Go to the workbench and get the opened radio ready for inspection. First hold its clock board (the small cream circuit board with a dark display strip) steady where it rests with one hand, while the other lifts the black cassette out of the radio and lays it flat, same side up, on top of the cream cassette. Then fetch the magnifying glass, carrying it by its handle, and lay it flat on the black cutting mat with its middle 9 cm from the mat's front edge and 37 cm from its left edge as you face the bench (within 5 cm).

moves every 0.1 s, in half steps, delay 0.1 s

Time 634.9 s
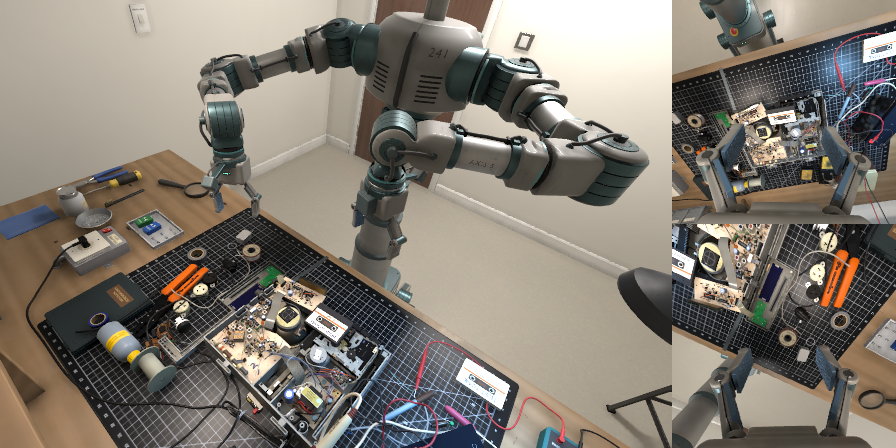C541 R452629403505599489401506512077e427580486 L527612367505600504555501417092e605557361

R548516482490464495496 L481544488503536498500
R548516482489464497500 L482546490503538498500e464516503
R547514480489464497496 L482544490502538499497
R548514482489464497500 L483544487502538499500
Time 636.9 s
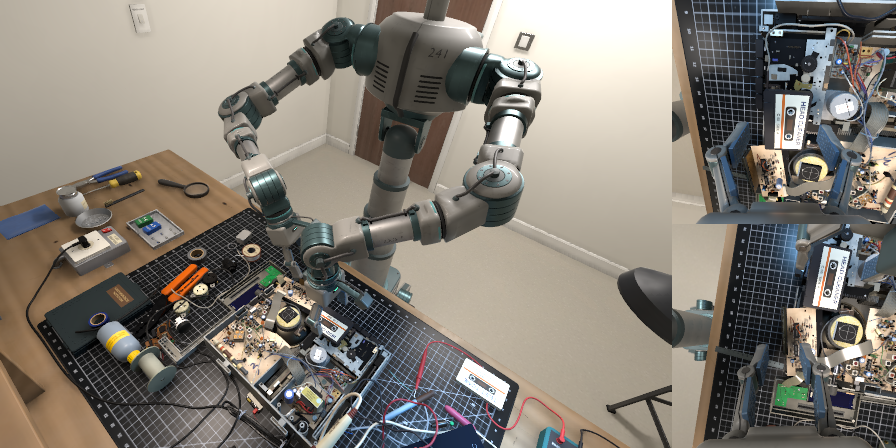C541 R491654386538591481456500410040e441597471 L511661356518598500441511420083e575579371

hold
hold
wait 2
R501494502 L504496502
R504492502 L504494502
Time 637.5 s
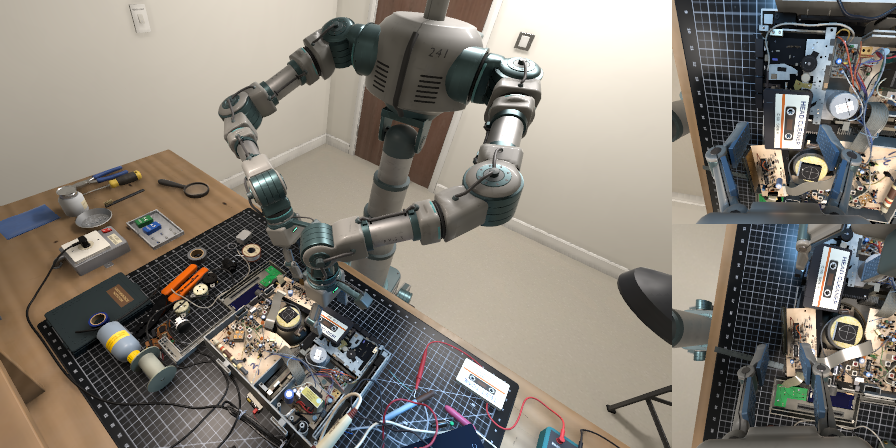C541 R491654386538591481456500410040e441597470 L511661356517598500441511420083e575579371

R504494502 L504494502
hold
hold
R503512501500500500496 L501506502500502500500
R504528500500500500492 L501514502500502500497
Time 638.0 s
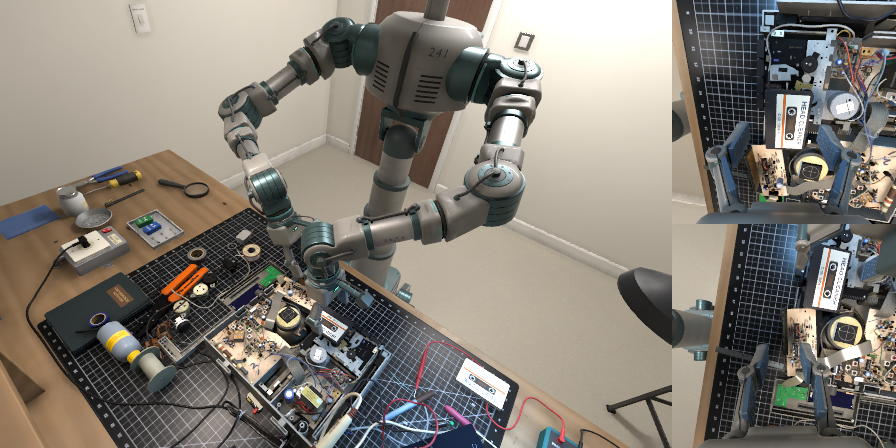C541 R491654386538591481456500410040e441597471 L511660356517598500441511420083e575578370

R508536497 L501518502500502500500
R508534495498502501497 L501518502
R511526495 L501518502500502500500
R510518496500500500479 L502516503
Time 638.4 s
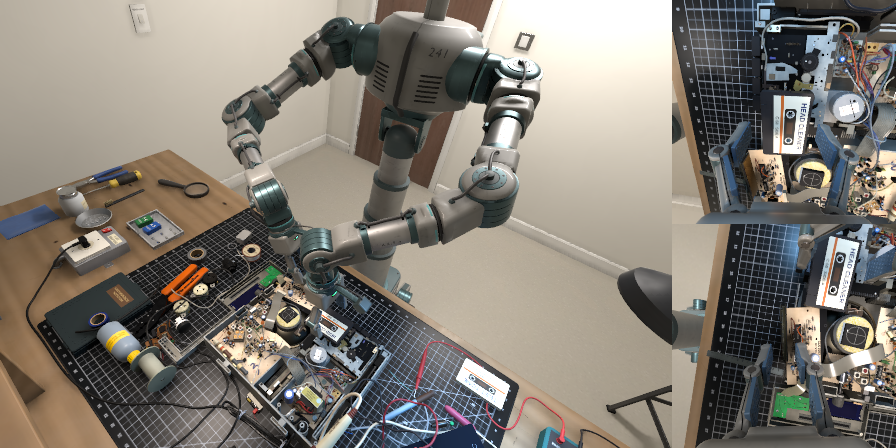C541 R492661386538591481455500411028e444600470 L511665356518598500440511421080e574581372

R507508500501500502500 L502512503
L503506501499500503497
L503502501499500503497
L503498501500500500500
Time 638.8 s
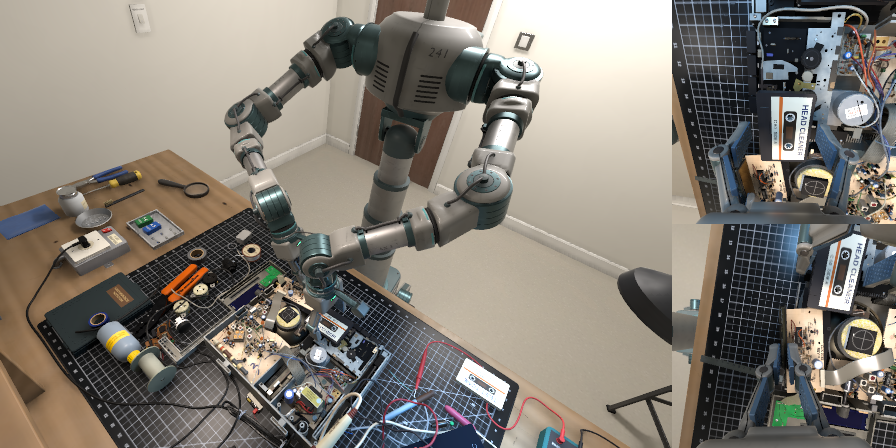C541 R494664385537591481455500411008e445601469 L510668356518598500439511421080e574583373

R501496502500500500497
L501496502500500500480
hold
hold
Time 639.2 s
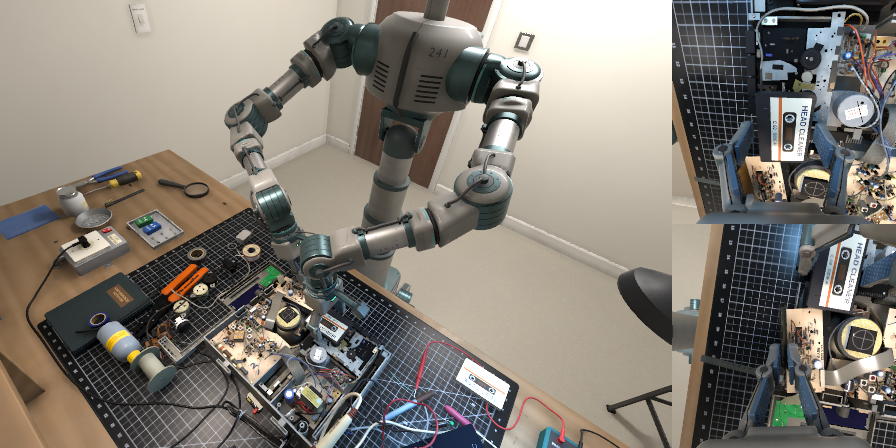C541 R494664385537591481455500411008e445601469 L510668356517598500439511421069e573583373

hold
hold
L503496501500500500492
hold
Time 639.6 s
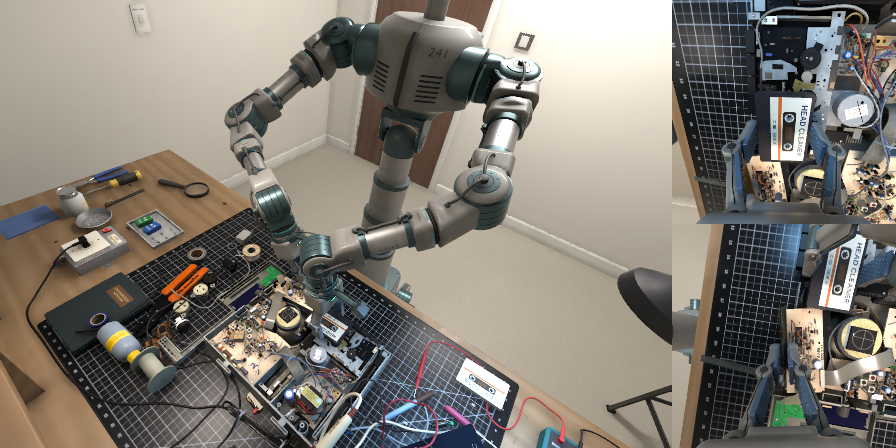C541 R494664385537591481455500411008e445601469 L510668356517599500439511421063e573583373

hold
hold
L504474502
L507450500
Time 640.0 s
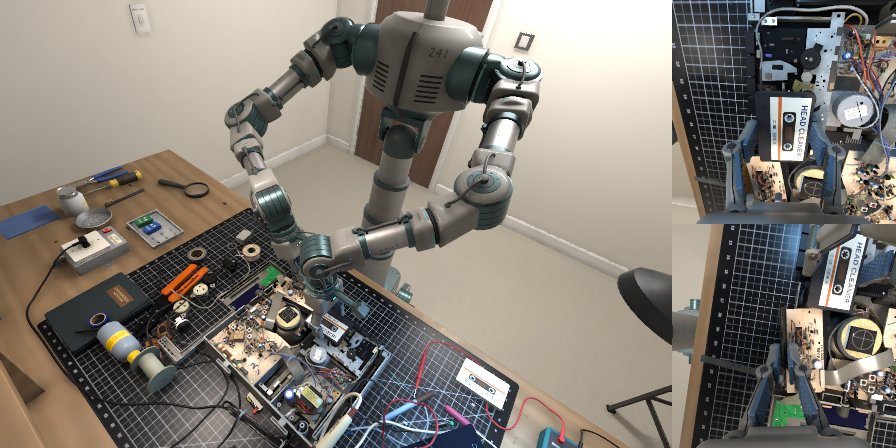C541 R494664385537591481455500411008e445601469 L511668356517598500439511421063e573583373

L526432493
L553432486501502502500
L579454476e581466468
L600480471500500504500e593478472
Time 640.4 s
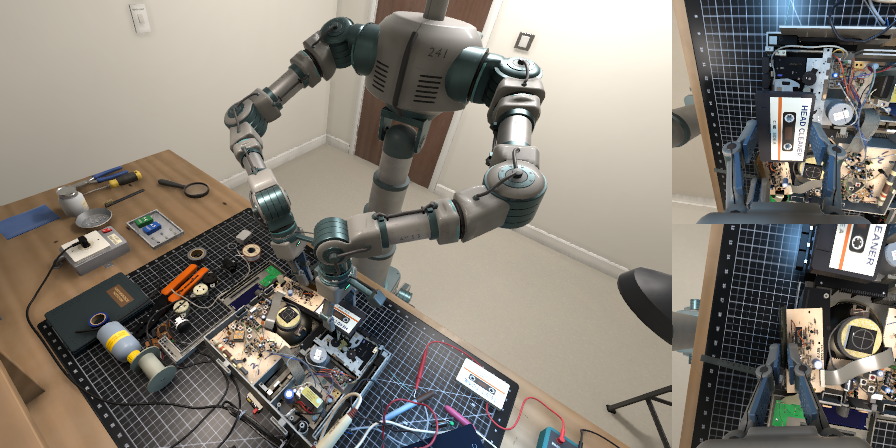C541 R493664385537591481455500411008e445601469 L518655354516599499438509422063e582576367

L607496468e599486481
L605500467500500504500
L603500468
L604500470500500504500
